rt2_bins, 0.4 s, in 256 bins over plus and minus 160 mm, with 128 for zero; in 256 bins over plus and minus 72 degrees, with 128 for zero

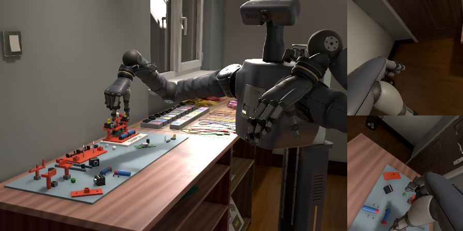R 504 -271 232, 0 -1 -100, 73 68 0, 53, tips 15 -1 125, 15 91 126, 6 44 75, -10 40 67, -22 39 60. L 334 435 318, 0 0 -100, -100 0 0, 96, tips 15 12 123, 21 -106 124, 4 -106 125, -13 -107 122, -28 -104 102. Base. Camera 862 1185 551, -35 -91 -21, -93 36 2

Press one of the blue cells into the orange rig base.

0 141 124 84 127 126 182 162 128 135 128 128 116 128 128 128 128 128 128 128 128 128 128 128 128 128 128 128 128 0 128 128 128 128 128 128 128 128 128 128 128 128 128 128 128 128 128 128
